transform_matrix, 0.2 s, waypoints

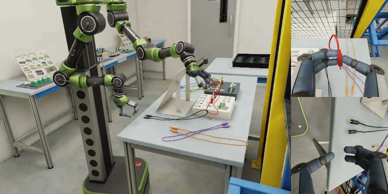R 256 -219 896, 54 0 -84, 84 -1 54, 21, tips 0 -20 130, 12 18 131, -12 18 130. L 698 -312 1114, 66 -12 -75, -30 -95 -11, 5, tips 0 12 127, 12 -10 130, -12 -9 130. Base. Camera 629 -1438 1505, -21 91 -36, 98 20 -7
right matrix: 0.009 0.840 0.543 0.256 1.000 -0.009 -0.003 -0.219 0.003 0.543 -0.840 0.896; gripper: 0.021; thumb: 0.000 -0.020 0.130; index: 0.012 0.018 0.131; middle: -0.012 0.018 0.130
left matrix: 0.694 -0.296 0.656 0.698 -0.295 -0.948 -0.117 -0.312 0.657 -0.113 -0.745 1.114; gripper: 0.005; thumb: 0.000 0.012 0.127; index: 0.012 -0.010 0.130; middle: -0.012 -0.009 0.130
base: 0.000 0.000 0.000

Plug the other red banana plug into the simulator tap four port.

right matrix: 0.009 0.840 0.543 0.256 1.000 -0.009 -0.003 -0.220 0.002 0.543 -0.840 0.896; middle: -0.012 0.019 0.130
left matrix: 0.605 -0.308 0.734 0.742 -0.233 -0.950 -0.207 -0.255 0.761 -0.046 -0.647 1.134; gripper: 0.000; thumb: 0.000 0.006 0.124; index: 0.012 -0.004 0.127; middle: -0.012 -0.004 0.127
base: 0.000 0.000 0.001
